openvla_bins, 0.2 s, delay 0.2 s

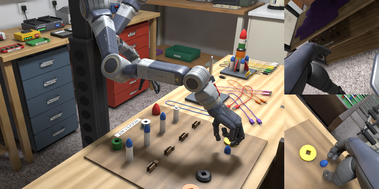R 280 149 955, 0 89 45, 92 18 -35, 32, tips 15 23 124, 24 70 125, 7 70 126, -10 40 66, -22 39 60. L 39 -28 1774, 1 89 46, -92 -17 36, 96, tips 15 12 123, 21 -106 124, 4 -106 125, -13 -107 122, -28 -104 102. Base. Camera 1428, -1 -89 -45

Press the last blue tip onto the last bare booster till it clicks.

132 139 132 128 128 128 86 128 128 128 128 128 128 128 128 128 128 128 128 128 128 128 128 128 128 128 128 128 255 128 128 128 128 128 128 128 128 128 128 128 128 128 128 128 128 128 128
